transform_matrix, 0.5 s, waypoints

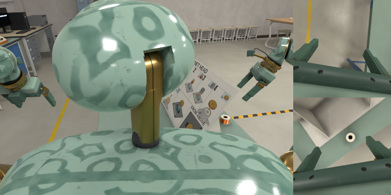R 617 -403 186, 13 49 -86, 97 -26 0, 110. L 507 397 212, 47 2 -88, 4 -100 0, 110. Base. Camera -70 -3 540, 88 0 -48, -1 -100 -2
right matrix: 0.224 0.966 0.131 0.617 0.830 -0.260 0.493 -0.403 0.510 -0.001 -0.860 0.186; gripper: 0.110
left matrix: 0.880 0.039 0.473 0.507 0.033 -0.999 0.021 0.397 0.474 -0.003 -0.881 0.212; gripper: 0.110
base: 0.000 0.000 0.000

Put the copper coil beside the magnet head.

right matrix: 0.225 0.966 0.131 0.631 0.830 -0.260 0.493 -0.403 0.510 -0.002 -0.860 0.137; gripper: 0.070
left matrix: 0.880 0.031 0.473 0.507 0.026 -1.000 0.016 0.397 0.474 -0.002 -0.881 0.213
